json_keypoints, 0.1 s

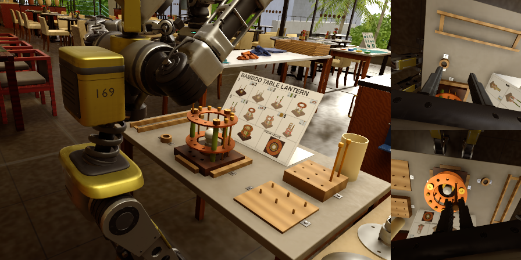R 299 49 1111, 2 0 -100, -36 93 -1, 12. L 346 300 1002, 1 0 -100, 100 1 1, 51. Base. Camera -325 -745 1297, 58 72 -38, 79 -61 7
{"right": {"points": [296.9, 49.1, 1231.3, 305.0, 33.6, 1111.5, 293.3, 63.5, 1111.1]}, "left": {"points": [345.2, 300.2, 1121.6, 381.6, 300.3, 1001.8, 310.2, 299.6, 1001.4]}, "base": [0.0, 0.0, 0.000]}

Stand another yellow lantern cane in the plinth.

{"right": {"points": [297.3, 49.9, 1213.3, 303.4, 39.9, 1093.4, 296.0, 58.9, 1093.2]}, "left": {"points": [345.1, 300.4, 1121.6, 381.6, 300.6, 1001.8, 310.2, 299.8, 1001.3]}, "base": [0.1, 0.0, 0.000]}
